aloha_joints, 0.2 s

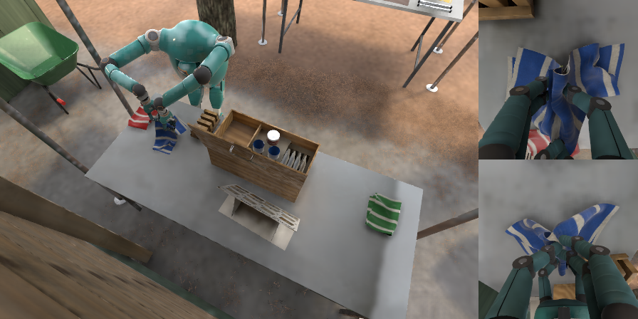R joints 90 63 -66 110 87 -74 -95, 490 -124 127, 9 23 -97, -95 32 -1, 0, tips 0 -2 145, 12 9 146, -12 2 146. L joints 123 24 -110 76 -65 61 50, 510 -46 84, -1 -1 -100, 95 -31 0, 1, tips 0 11 146, 12 -7 147, -12 -8 146. Torso joints 424. Base. Camera 1354 647 1382, -47 -14 -87, -22 97 -3
[2.154, 0.421, -1.918, 1.321, -1.140, 1.056, 0.871, 0.01, 0.000, 0.011, 0.146, 0.012, -0.007, 0.147, -0.012, -0.008, 0.146, 1.565, 1.106, -1.156, 1.922, 1.512, -1.289, -1.658, 0.00, 0.000, -0.002, 0.145, 0.012, 0.009, 0.146, -0.012, 0.002, 0.146, 0.424, 0.000, 0.000, 0.000]

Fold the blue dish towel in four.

[2.191, 0.449, -1.906, 1.366, -1.128, 1.074, 0.896, 0.00, 0.000, -0.006, 0.138, 0.012, 0.006, 0.141, -0.012, 0.005, 0.141, 1.594, 1.125, -1.131, 1.942, 1.552, -1.324, -1.658, 0.00, 0.000, 0.012, 0.137, 0.012, -0.002, 0.142, -0.012, -0.008, 0.141, 0.424, 0.000, 0.000, 0.000]
